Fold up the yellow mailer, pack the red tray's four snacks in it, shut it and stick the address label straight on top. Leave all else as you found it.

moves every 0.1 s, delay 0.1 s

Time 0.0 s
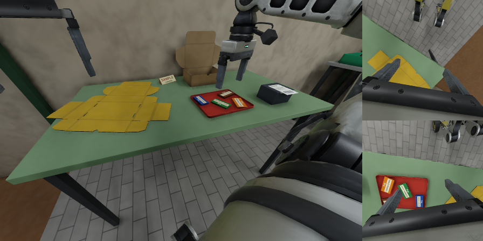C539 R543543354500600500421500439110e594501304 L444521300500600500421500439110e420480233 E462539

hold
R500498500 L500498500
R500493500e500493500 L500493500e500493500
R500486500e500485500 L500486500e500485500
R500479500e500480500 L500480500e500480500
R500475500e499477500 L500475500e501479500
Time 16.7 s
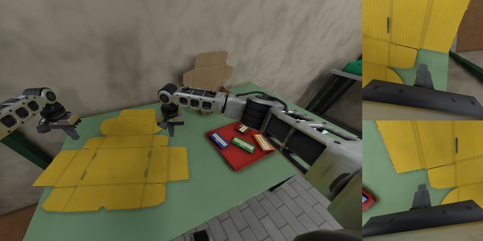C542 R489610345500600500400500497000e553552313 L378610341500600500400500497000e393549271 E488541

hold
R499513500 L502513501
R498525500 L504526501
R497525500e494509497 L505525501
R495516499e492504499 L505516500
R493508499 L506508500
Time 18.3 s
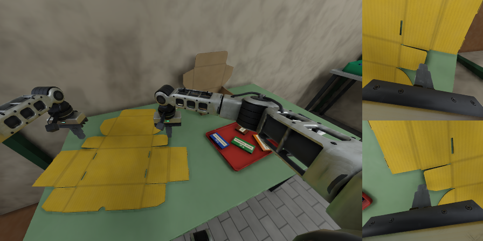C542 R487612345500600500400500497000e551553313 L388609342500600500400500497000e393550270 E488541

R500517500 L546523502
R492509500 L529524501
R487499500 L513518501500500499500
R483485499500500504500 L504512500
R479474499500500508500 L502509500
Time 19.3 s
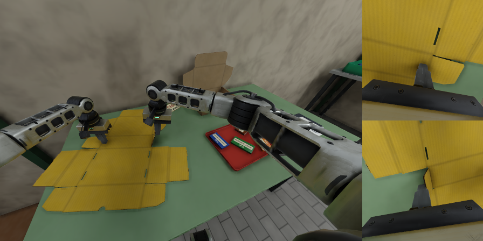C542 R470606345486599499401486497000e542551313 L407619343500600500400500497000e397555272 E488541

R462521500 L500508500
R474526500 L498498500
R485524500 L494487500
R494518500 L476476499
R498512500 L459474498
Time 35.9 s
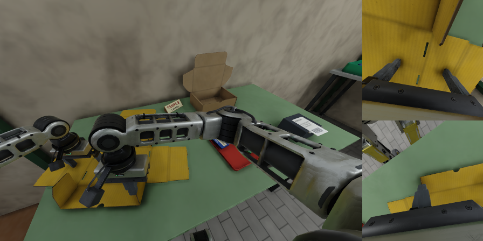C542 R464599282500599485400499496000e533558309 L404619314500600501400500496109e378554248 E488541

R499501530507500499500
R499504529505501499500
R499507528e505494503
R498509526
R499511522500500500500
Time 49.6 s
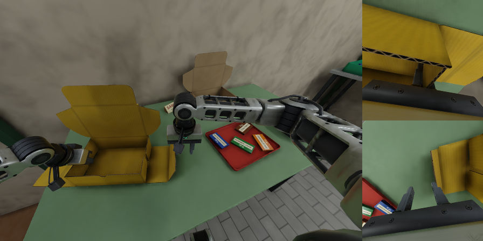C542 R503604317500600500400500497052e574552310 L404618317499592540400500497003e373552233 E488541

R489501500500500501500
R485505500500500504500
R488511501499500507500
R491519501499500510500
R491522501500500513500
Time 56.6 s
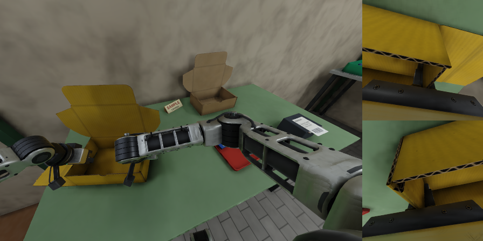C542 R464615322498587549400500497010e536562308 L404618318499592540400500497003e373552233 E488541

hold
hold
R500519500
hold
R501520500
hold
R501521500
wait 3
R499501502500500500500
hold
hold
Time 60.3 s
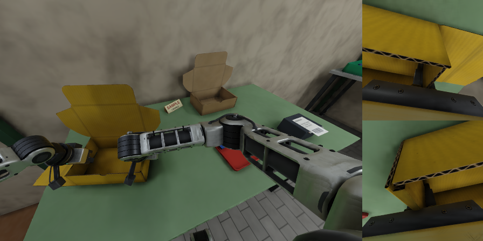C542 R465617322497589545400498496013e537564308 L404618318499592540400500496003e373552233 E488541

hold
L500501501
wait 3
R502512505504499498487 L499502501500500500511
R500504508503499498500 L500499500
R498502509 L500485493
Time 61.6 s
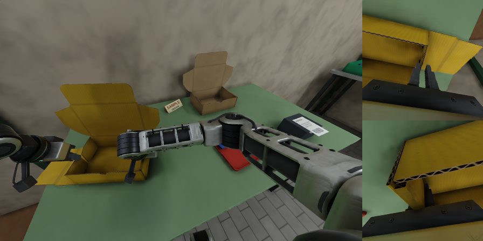C542 R464617323498590544400500495009e537563308 L401600310499593538400500496014e370544225 E488541

R500503503 L451502506488500499500
L451510506488500500500
L452517504488500500500
L453523502489500500500
L455526500489500500500
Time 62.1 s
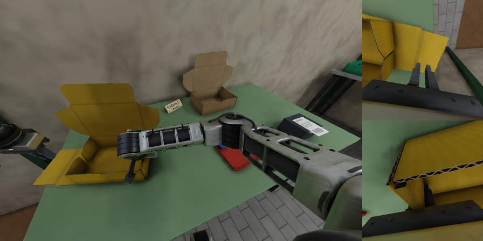C542 R464617323498590544400500495009e537563307 L375603312500599516400501496014e371545230 E488541

L457525499489499500500
L464521500491499500500e508506525
L472516500493500501500e507502523
L485509500e504502513
L495503500499500501500
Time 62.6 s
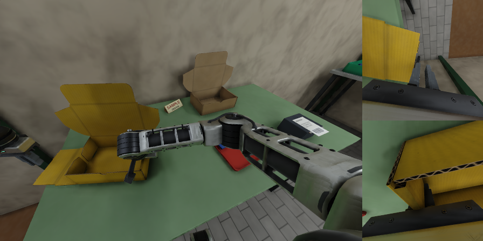C542 R464617323498590544400500495009e537563307 L356614312501600500400501496014e375548243 E488541

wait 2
L500501501
hold
L500501501
L501501501
hold
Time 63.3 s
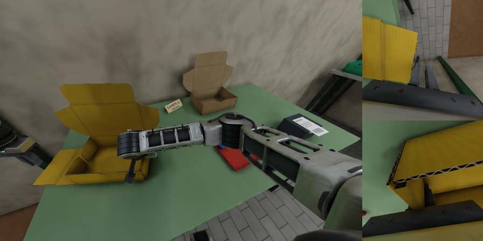C542 R464617323498590544400500495009e537563307 L356614312500600500400500496014e376549244 E488541

hold
hold
L501509500
L502517500
L503518501
L504513501
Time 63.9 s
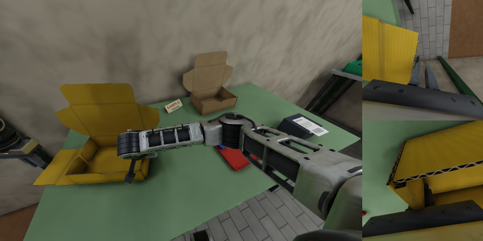C542 R464617323498590544400500495009e537563307 L356618312500600499400500496014e376550244 E488541

L507507500
L510501500
L508490501
L508480502
L512474502
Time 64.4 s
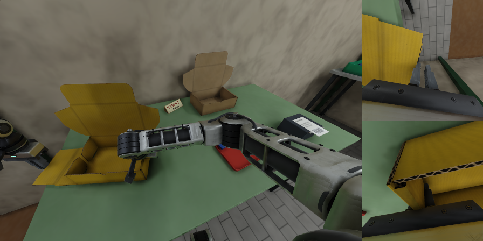C542 R465617323498590544400500495009e537563308 L359620312499600499400499495012e376551244 E488541

L517474502
L521477502
L522480502
L516489502
L508498501
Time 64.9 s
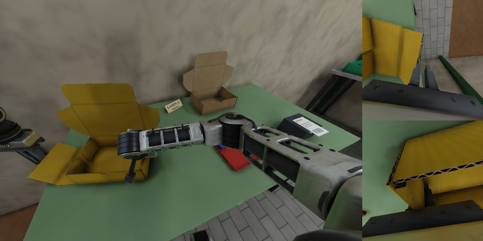C542 R465617323498590544400500495009e537563308 L366606313499600500400499495013e374547241 E488541

hold
hold
L495502500499501499540
L490502500499500499540
L499501500500500500540
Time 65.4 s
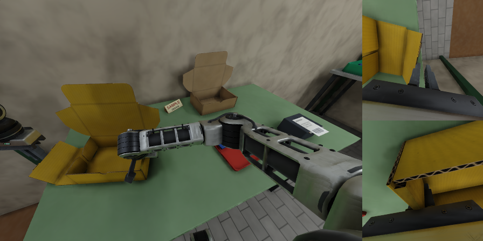C542 R464617323498590544400500495009e537563308 L366605313500600499400500496015e374547242 E488541

L512502501500501499523
L514506501500500496500
L511511501500500492500
L509519501500500489500
L508522501502500488500
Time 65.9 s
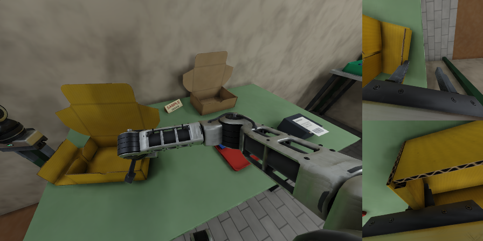C542 R464617323498590544400500495009e537563308 L370607313506600500400506495068e375548242 E488541

L512512500505500487500
L517500500508499487500e495498484
L522485502511497487500
L528479502512496487500
L532484502512495486500
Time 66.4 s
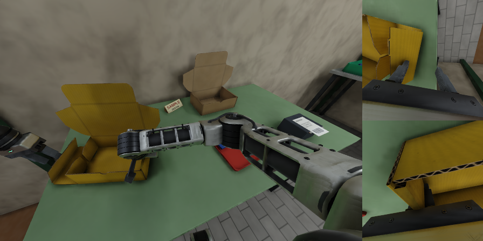C542 R465617323498590544400500495009e537563308 L377608313531594512405532496068e373549236 E488541

L534489502511495486500
L534493503511495491500
L533496502512494497500
L530497501510494504500
L527497501507496509500
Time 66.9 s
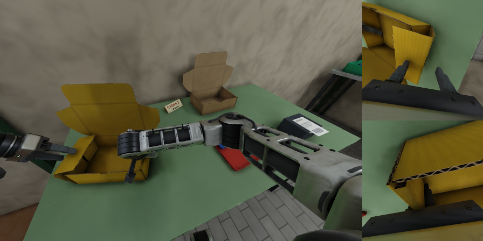C542 R464617323498590544400500495009e537563308 L395602314545582536413549496068e371546223 E488541

L523497501504498513500
L518498501502499514500
L510499501501500509500
hold
hold
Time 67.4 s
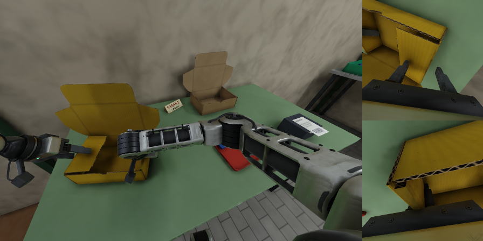C542 R464617323498590544400500495009e537563308 L406600314526585545405532495068e370544221 E488541

L499502501500500502460
L498502502500500504460
L497503502499500506472
L498504502499500507500
L499511505500500512497
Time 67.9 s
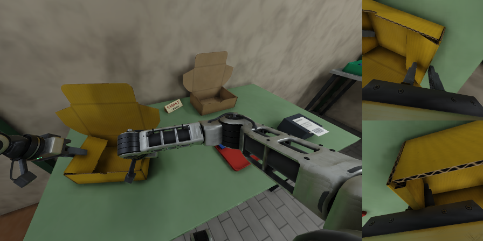C542 R465617323498590544400500495009e537563308 L406601315521587544404526495028e370545223 E488541

L500520508501500516500
L499527511502500515500
R500501500500500500500 L499499500500500498500
L500488495
L501492497500500497500
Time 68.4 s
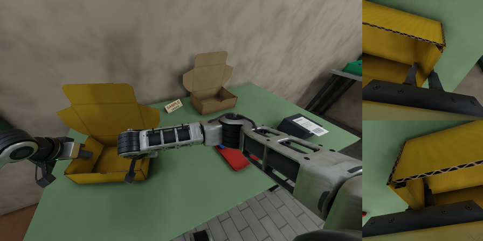C542 R464617322496590542400499494009e538563307 L405606316507589545401510496027e372548226 E488541

hold
R502502502
hold
R503503501 L499503503501500504500
R503504501 L497509508502500508500
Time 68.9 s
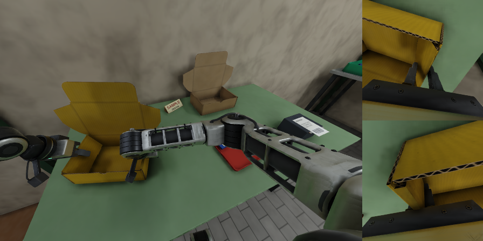C542 R464617323494590543400497494009e539564308 L405604316509589545401513495027e371547226 E488541

L495513510502500508500
R501504500 L494515509501500507500
L494516508500500505500
L494515506500499503500
R499501501500500500500 L500500500500500500500
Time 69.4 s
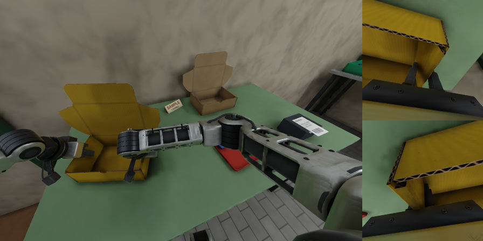C542 R464617323498590543400500497009e536564308 L405609320500588547400502497027e372552231 E488541

hold
hold
hold
hold
R501502501 L494505506500500501490
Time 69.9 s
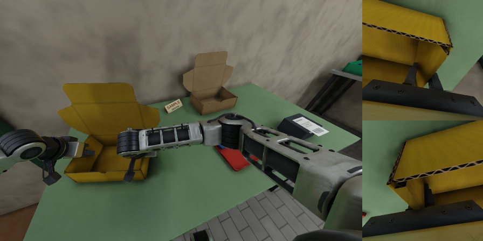C542 R464617323498590543400499496009e537563307 L405609320500588547400502497026e373551230 E488541

R501504500 L489509511500500502490
R501504500 L489511509499499502482
L492513505
L493514503
L493515502500499502500
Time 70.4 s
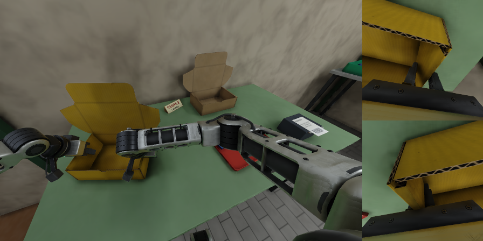C542 R464617324499590543400500499009e536564307 L404611323501588547400502498023e373553233 E488541

L492517502
L493521502
L493525502
L493529502
L494532502
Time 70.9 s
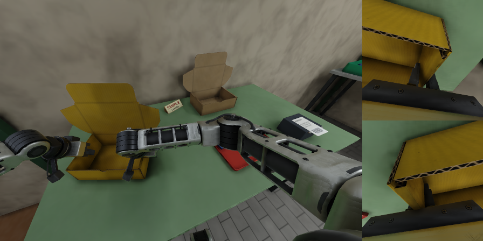C542 R463617324499590543400500499009e535564308 L403612324500588548400501498014e373553233 E488541

L494535502
L495534501
L495529500497499501495
hold
hold
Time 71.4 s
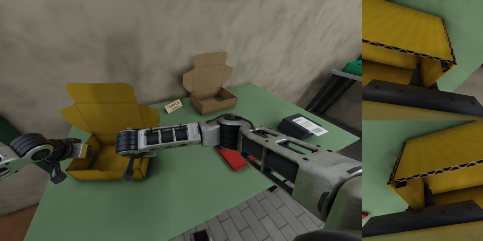C542 R463617324499590543400500499009e535564308 L402615324499587549400500498011e373555233 E488541

hold
hold
hold
L498525499497499500504
L499527499
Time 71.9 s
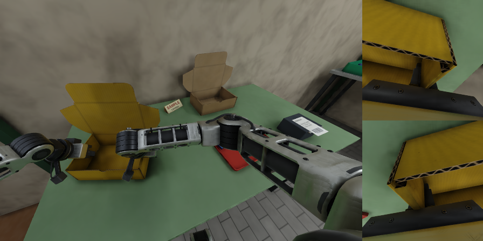C542 R464617324499590543400500499009e535564308 L402615324499587549400500497010e373555233 E488541

hold
hold
hold
hold
hold
L499523500
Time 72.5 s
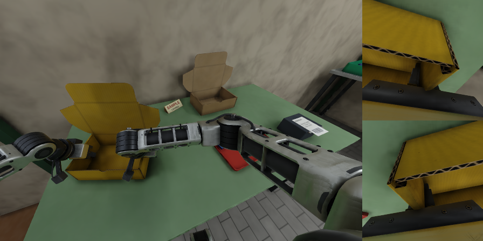C542 R464617324499590543400500499009e535564308 L402617323499589545400500497014e374555234 E488541

L499526499
L499527498
L499528498
L499528498
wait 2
L499526499503499500486
L499525499
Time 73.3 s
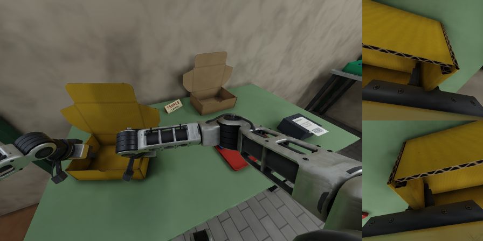C542 R463617324499590543400500499009e535564307 L402617323499590544400500497014e374555234 E488541

hold
hold
hold
L499527499504499500503
L499528499
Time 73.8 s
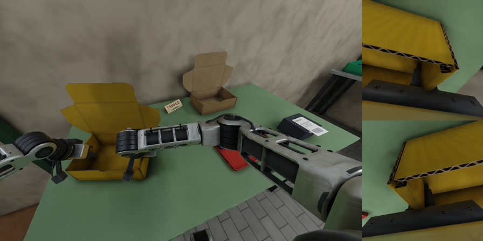C542 R464617324499590543400500499009e535564307 L402617323499590544400500497009e374555234 E488541

hold
hold
L499529498
hold
hold
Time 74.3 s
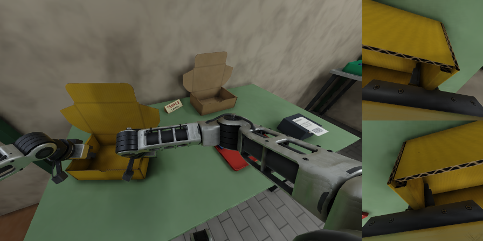C542 R463617324499590543400500499009e535564308 L402617323499590544400500497012e374555234 E488541

hold
hold
R499502501500500500500
hold
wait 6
R498502502500500500540 L499512498503500500488
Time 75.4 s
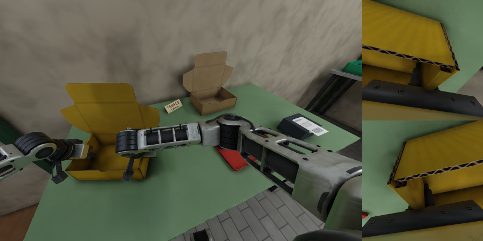C542 R463617324499590543400500499009e535564307 L402617323499590544400500497012e374555234 E488541

R499499501500499500540 L499499498
R502483500500498500540 L499495499505499500500
R506464499500498500517
R510449498500498500500
R518447499498498499500e513475511
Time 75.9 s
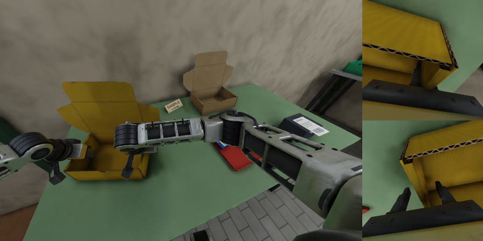C542 R465608323498591542400500497066e537560309 L402615322498589546400500496009e374554232 E488541

R533457501495496498500e530472513
R548472502493493498500e548475511 L502500501
R557488502492492498500e560484505 L510500504500499500500
R561498503491491497500 L520501507500498500500
R562503503490490497500 L527501508500497500500
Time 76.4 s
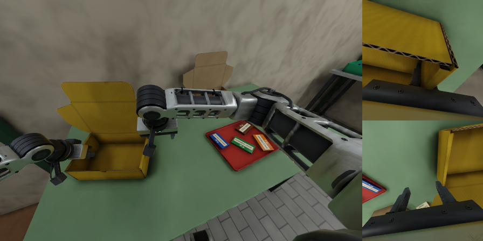C542 R485589323497594534401501487066e558548314 L404615323498588547400500496009e374555233 E488541

R562505502490491497500 L530500509500497500500
R562505502490491497500 L530501509500497500500
R562504503490491497500 L530501510501497500500
R562504503491491497500 L531501510501497500500
R561505505491490497500 L531501509500497501500
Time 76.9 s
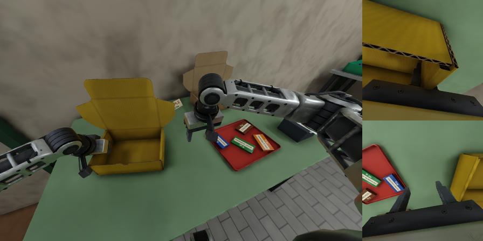C542 R519590325497599516405502469066e591547303 L420615327496588547400500490009e380562244 E488541

R557512512491491497500e534492473 L530501509500497500500e517509524
R549521520492492497500 L530501510501497500500e518507523
R531530529495494498500 L530501510501497500500
R513536534497497499500e489516507 L531501510500497500500
R501532531 L530501510500497500500
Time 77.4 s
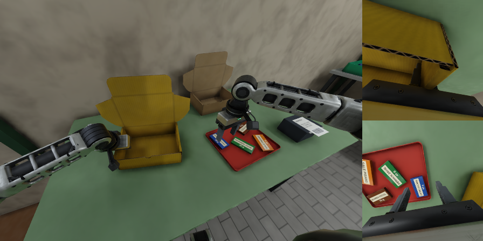C542 R547599333500600501411500455066e606545292 L437616333493588547401500485009e390568256 E488541

R497523523 L529501509501497500500
R497512512 L525501507501497500500
L519501506501498500500
R499501501 L510501504
hold
